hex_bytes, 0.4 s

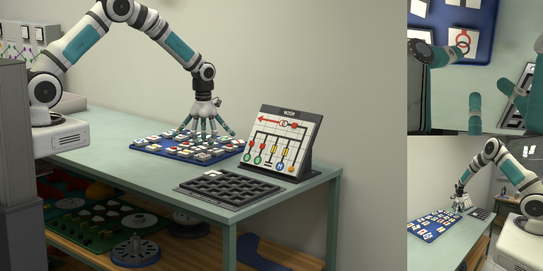R -5 619 2143, 0 100 0, 2 0 -100, 61, tips 0 -38 146, 108 -35 133, 23 31 146, -22 31 147, -108 -35 133. Base. Camera 1574, 0 27 96, 100 1 0

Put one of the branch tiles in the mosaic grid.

8615137F98017FA4779DD800800800800800800800800800800800800800800800800800800
